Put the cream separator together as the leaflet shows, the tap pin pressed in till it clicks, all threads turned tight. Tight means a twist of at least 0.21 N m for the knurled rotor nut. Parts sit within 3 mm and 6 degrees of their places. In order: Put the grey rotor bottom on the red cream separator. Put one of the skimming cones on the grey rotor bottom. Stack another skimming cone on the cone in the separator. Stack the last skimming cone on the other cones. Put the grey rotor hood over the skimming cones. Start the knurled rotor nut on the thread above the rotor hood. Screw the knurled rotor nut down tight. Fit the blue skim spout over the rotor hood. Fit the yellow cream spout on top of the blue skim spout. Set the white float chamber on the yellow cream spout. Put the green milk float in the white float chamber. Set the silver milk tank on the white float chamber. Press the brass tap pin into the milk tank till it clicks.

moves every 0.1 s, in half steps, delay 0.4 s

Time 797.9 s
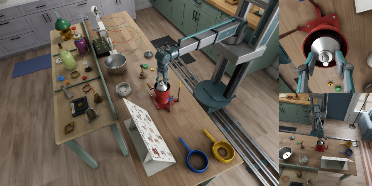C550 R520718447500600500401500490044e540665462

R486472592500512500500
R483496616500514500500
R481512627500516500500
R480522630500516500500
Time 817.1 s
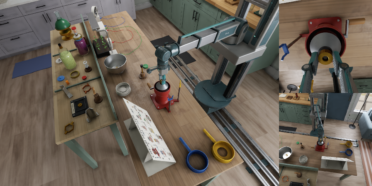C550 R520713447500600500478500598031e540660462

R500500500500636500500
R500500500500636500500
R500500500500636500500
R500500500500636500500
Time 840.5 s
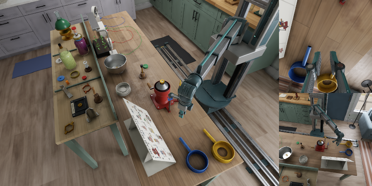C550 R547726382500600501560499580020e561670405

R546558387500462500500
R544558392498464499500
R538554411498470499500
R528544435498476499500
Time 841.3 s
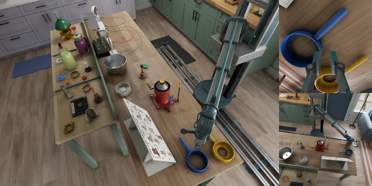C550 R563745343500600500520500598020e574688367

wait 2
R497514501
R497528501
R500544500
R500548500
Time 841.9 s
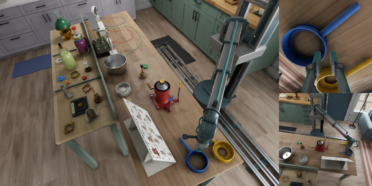C550 R565748340500600500516500599020e576691362

R500544500
R500538500
hold
R500510500
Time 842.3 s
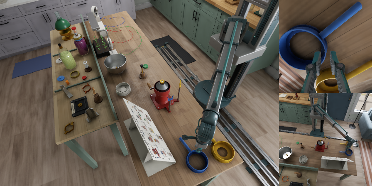C550 R564752340500600500516500599020e575694363

hold
R500500500500500500480
hold
hold
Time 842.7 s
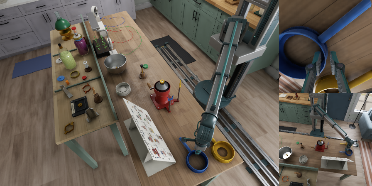C550 R565759340500600500516500599020e575701362

hold
hold
hold
hold
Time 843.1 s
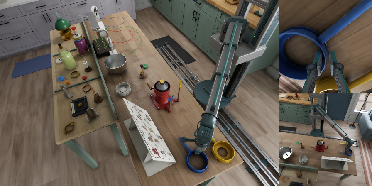C550 R565759340500600500516500599011e575701362

hold
R499482502500496500500
R497466503500488500500
R494450511500476500500
R489444520500466500500
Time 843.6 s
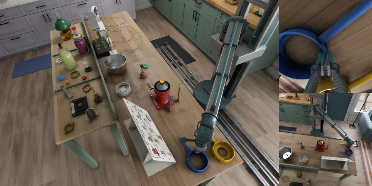C550 R565759340500600500516500599004e576701362

R484446530500460500500
R481448538500456500500
R479452546500454500500
R476456549498454499500
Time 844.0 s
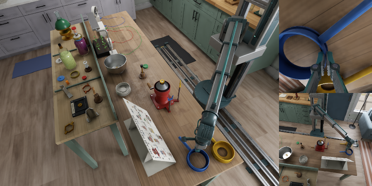C550 R564753341500600500507500600004e575697363

R472458552499456502500
R471458556499456502500
R471460556500456500500
R470462558500454500500
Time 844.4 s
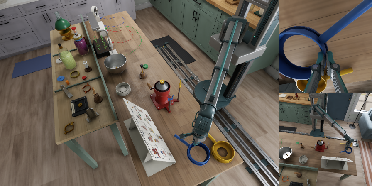C550 R561744348500600500480500598004e573688369

R469462557500454500500
R470460558500454500500
R472458558500454500500
R470460558500456500500
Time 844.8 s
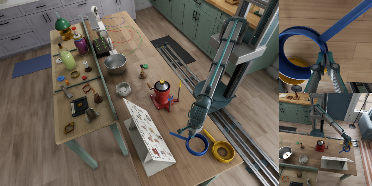C550 R556737358500600500454500589004e569682378

R470462558500456500500
R470460558500456500500
R470460558500454500500
R470460558500454500500
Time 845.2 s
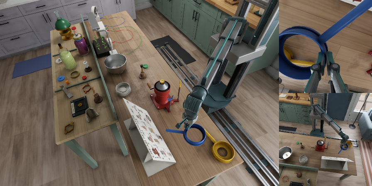C550 R550730368500600500431500572004e564676388

R471462556500454500500
R470460558500454500500
R470460558500456500500
R470460558500456500500
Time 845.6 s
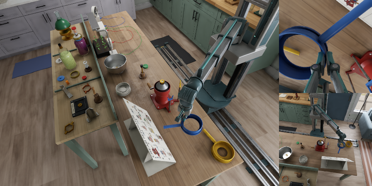C550 R546724377500600500416500554004e560670397

R469462557500456500500
R470460558500454500500
R470460558500454500500
R470460558499454502500
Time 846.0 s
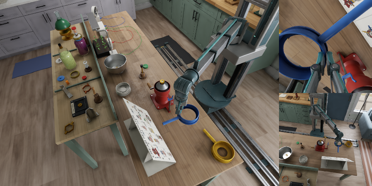C550 R540716388501600500403501525004e555664407

R470460558500454500500
R470460558500454500500
R470460558500456500500
R470462558500456500500
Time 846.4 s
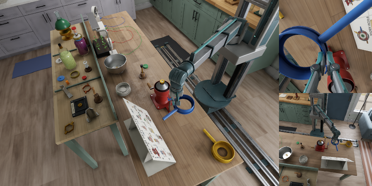C550 R534709398500600500400500497004e551657416

R470460558500456500500
R470460558500454500500
R470462558500454500500
R471464556500454500500
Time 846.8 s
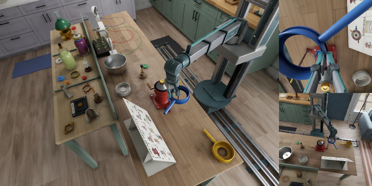C550 R529703409500600500405500469004e546651425

R472468552500454500500
R475474551502454501500
R477484545502456501500
R478496541500456500500
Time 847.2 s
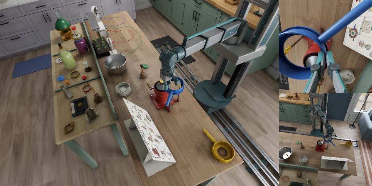C550 R524696419500600500417500444004e542645435

R482506534500456500500
R486518529500454500500
R489528522500456500500
R491538516500458500500
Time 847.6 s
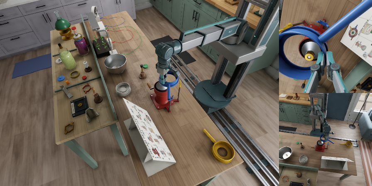C550 R520692427500600500433500426004e538641442

R495538509500464500500
R498534506500472500500
R501520503500484500500
R500510500
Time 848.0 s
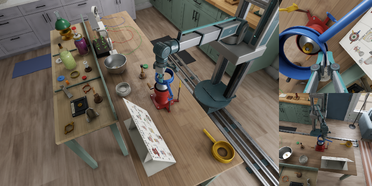C550 R517695432500600500459500409004e536644448

hold
R500500500
hold
R500502500
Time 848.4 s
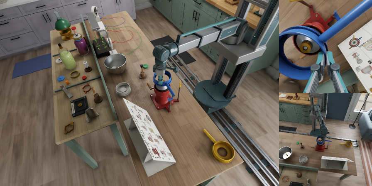C550 R516701433500600500474500404004e535649449

R500516500501500498500
R502532501
R502546501
R500550500
R500554500
R500554500
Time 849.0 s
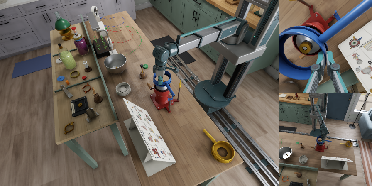C550 R516702433500600500474500404004e535650449

R499546502
R500536500
R500528500
R500522500500500500510
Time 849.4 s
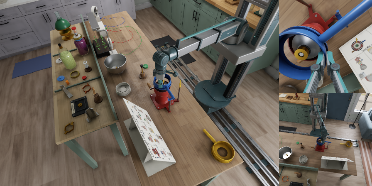C550 R516710433501600500474500403004e535658449

R500514500500500500508
hold
hold
hold
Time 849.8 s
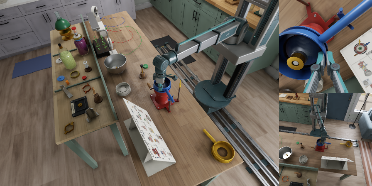C550 R516718433501600500474500403004e535664449

hold
R502476501500500500506
R503454497500498500500
R520442479500494500500
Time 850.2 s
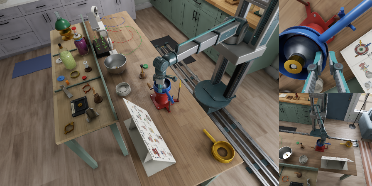C550 R516720433501600500474500403014e535666449

R538450456500488500500
R562474428500484500500
R576494411500482500500
R586512400500480500500
R589522397500480500500
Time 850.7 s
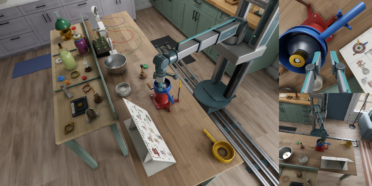C550 R517713433500600500475500403020e536661448

R589530397498482499500
R589534397498484499500
R586536398498484499500
R586538398500484500500
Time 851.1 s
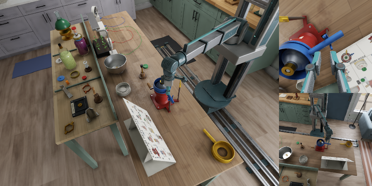C550 R529711418500600500485500401020e547658436

R586538398500484500500
R586540398500484500500
R586542398500484500500
R586542400501484498500
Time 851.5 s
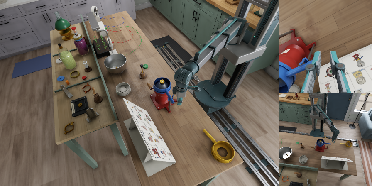C550 R545716400500600500496500400020e560663419

R588542400498484499500
R586544400498484499500
R586544400498484499500
R586542400500484500500
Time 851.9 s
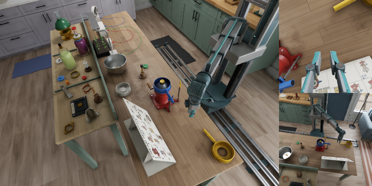C550 R560724382500600500506500400020e574669403

R586542400500484500500
R586544400500486500500
R586542400500486500500
R586542400498486499500
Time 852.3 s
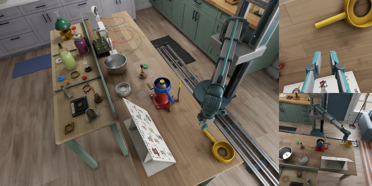C550 R575731364500600500516500401020e586676386

R585542402498484499500
R581540407498484499500
R569534419500488500500
R554526438500490500500
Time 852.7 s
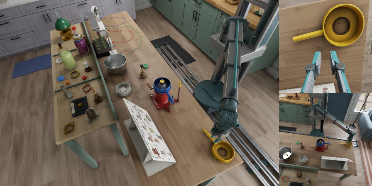C550 R591739346500600501525501403020e600683369

R531516464
hold
hold
hold
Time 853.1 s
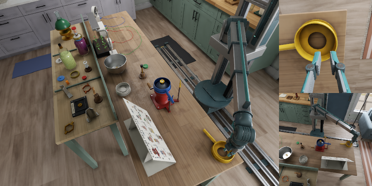C550 R605746330500600500534500406020e612689354

R498514499
R498530499
R500544500
R500548500
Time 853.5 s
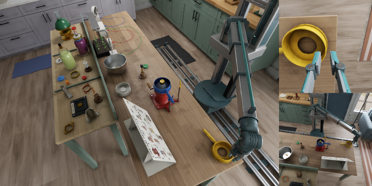C550 R609748325500600500536500407020e616691349

R501544498
R501538498
R500522500
hold
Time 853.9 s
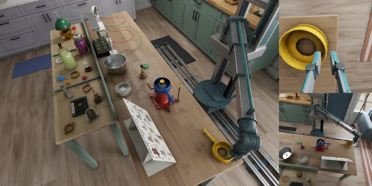C550 R609752325500600500536500407020e616695349

hold
R500500500500500500480
hold
hold
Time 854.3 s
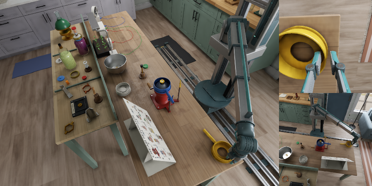C550 R609759325500600500536500407020e616701349

hold
hold
hold
hold
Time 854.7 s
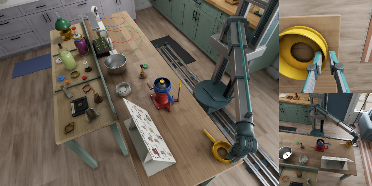C550 R609759325500600500536500407016e616701349

hold
R500476500500504500500
R497450503500510500500
R492416510500522500500
R485398520500534500500
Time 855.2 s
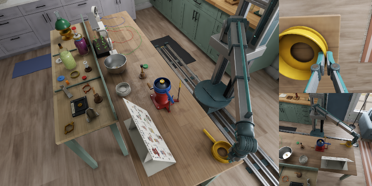C550 R609759325500600500536500407004e616701349

R475392532500542500500
R465396543500544500500
R455406555502544501500
R450414563502544501500
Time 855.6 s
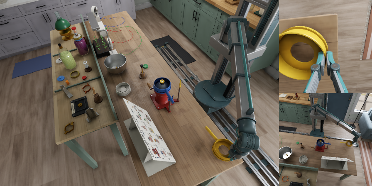C550 R608750326500600500528500404004e615694350

R441422571502546501500
R438430579500546500500
R433436583500546500500
R429442588500544500500
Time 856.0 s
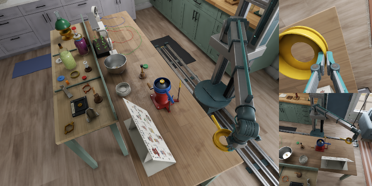C550 R603734332500600499505499400004e610678357

R426446591502544501500
R424450597503544499500
R421456598503544499500
R419460598500544500500
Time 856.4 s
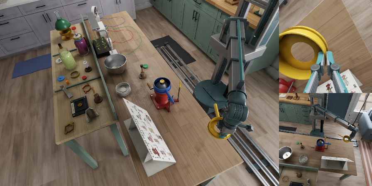C550 R591719347500600499473499404004e601667369

R419464600502542501500
R418468601502542501500
R418468601502540501500
R418472601500540500500
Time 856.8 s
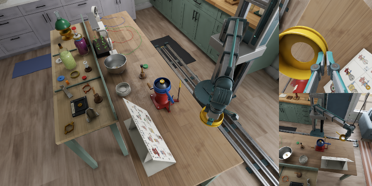C550 R577711364500600499448500414004e589659385

R418474601500540500500
R418476601500540500500
R418476603502540501500
R418476603502540501500
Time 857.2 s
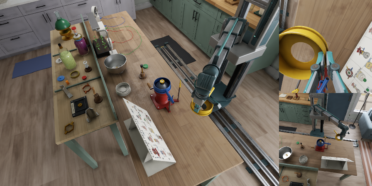C550 R564706380500600499430500428004e577653401

R418478603503540499500
R418480601501542498500
R418482601501542498500
R416482603500542500500
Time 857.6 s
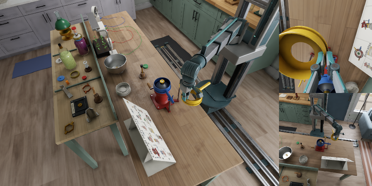C550 R548701400500600499413499450004e565650418

R416484603502542501500
R416488603502544501500
R418492601500544500500
R421498600500544500500
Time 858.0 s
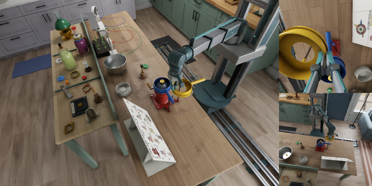C550 R535698416500600499404500471004e552647434

R427506594500544500500
R435516582503542499500
R451526560501536498500
R469532538500528500500
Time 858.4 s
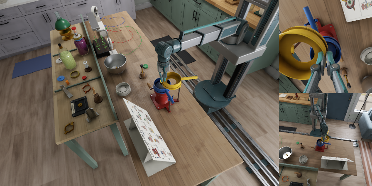C550 R518695437500600499400500501004e539645450

R486524518500516500500
hold
hold
R500500500
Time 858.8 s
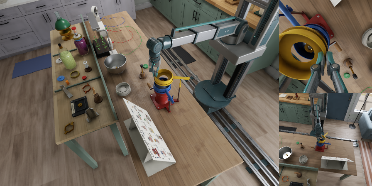C550 R508699450500600500403500525004e528647463

hold
R500502500
R500518500499500497500
R500536500499500496500
R500546500
R500544500
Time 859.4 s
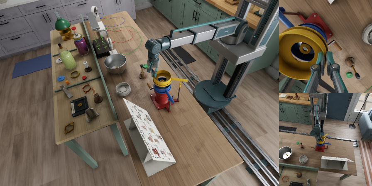C550 R506701451500600500404500530004e527650465

R500536500
R500528500500500500510
R500516500500500500509
hold
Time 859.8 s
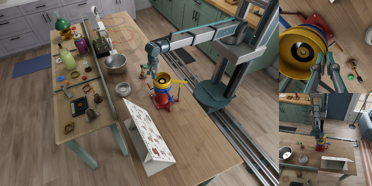C550 R506707451501600500404501530004e526654465

hold
hold
hold
hold
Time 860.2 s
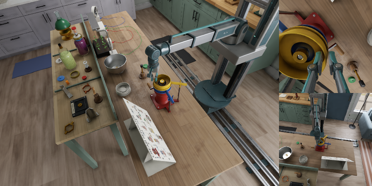C550 R506712451501600500404501530014e526659465

hold
R500476500500500500505
R497456503500502500500
R482448511500512500500
R461464523500524500500
R431500536500534500500
R410532548500538500500
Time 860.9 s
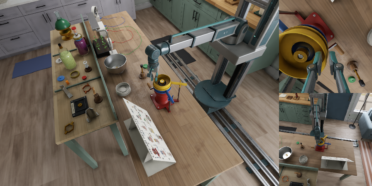C550 R506710451501600500404501530018e526658465

R400556555500538500500
R398566559502536501500
R399568557502534501500
R399568557501534503500
